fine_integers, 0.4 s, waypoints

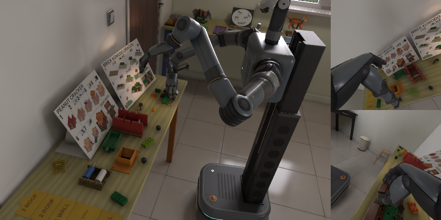R 477 -175 29, -13 13 -98, 11 99 12, 39, tips 17 19 124, 26 74 125, 6 75 125, -13 41 64. L 543 246 423, 0 0 -100, -100 0 0, 96, tips 17 13 122, 29 -106 123, 6 -107 125, -18 -107 121. Camera 424 1286 977, 5 -81 -59, -99 -12 7
47693,-17475,2940,-1498,-29967,-1938,3911,1675,1865,12372,2599,7400,12496,560,7451,12457,-1323,4107,6447,54282,24607,42311,22210,-22206,-10,9600,1695,1269,12195,2906,-10599,12348,560,-10691,12459,-1799,-10702,12099

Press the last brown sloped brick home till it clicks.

47530,-17159,5369,-2245,-30760,-833,2355,1732,2813,12329,2494,6599,12497,560,6693,12460,-1337,4089,6574,54271,24629,42309,22205,-22213,-5,9600,1695,1269,12195,2906,-10599,12348,560,-10691,12459,-1799,-10702,12099
